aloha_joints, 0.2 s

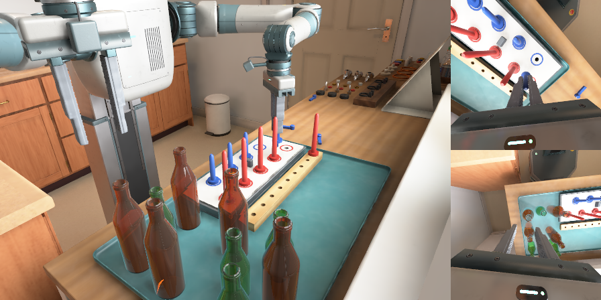R joints 104 66 -80 116 -74 108 -112, 484 -381 313, 0 0 -100, 26 97 0, 50. L joints 87 40 -92 123 -95 88 -47, 501 161 113, 1 0 -100, -77 64 -1, 13. Torso joints 712. Base. Camera 909 -606 498, -55 69 -47, 80 60 -5
[1.523, 0.701, -1.611, 2.143, -1.657, 1.528, -0.822, 0.10, 1.819, 1.150, -1.397, 2.032, -1.291, 1.882, -1.947, 0.39, 0.712, 0.000, 0.000, 0.000]

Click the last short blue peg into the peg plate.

[1.511, 0.714, -1.614, 2.285, -1.664, 1.537, -0.692, 0.00, 1.820, 1.149, -1.397, 2.031, -1.291, 1.882, -1.948, 0.39, 0.712, 0.000, 0.000, 0.000]
